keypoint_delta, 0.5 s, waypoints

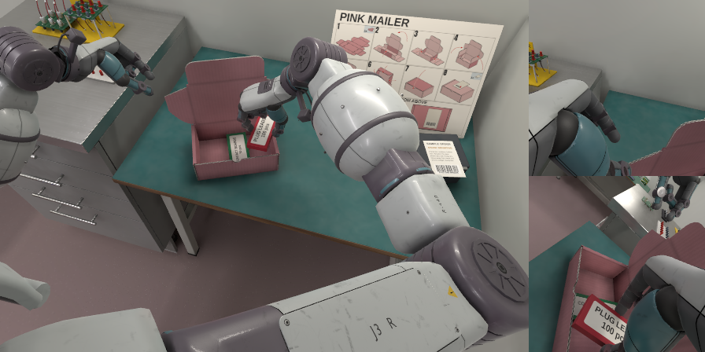R -7 621 584, 4 99 14, -96 0 26, 30, tips 22 22 153, 22 89 155, 9 56 78. L -275 513 631, 62 78 10, 16 0 -99, 17, tips 22 -32 153, 23 -84 155, 9 -54 93. Base. Camera 740, 0 82 58, 100 0 0

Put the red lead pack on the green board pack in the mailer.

R435510506473501518500501482t500510499i501490499m500500500 L500500500499500505500500496t500500500i500500500m500500500 B500500500
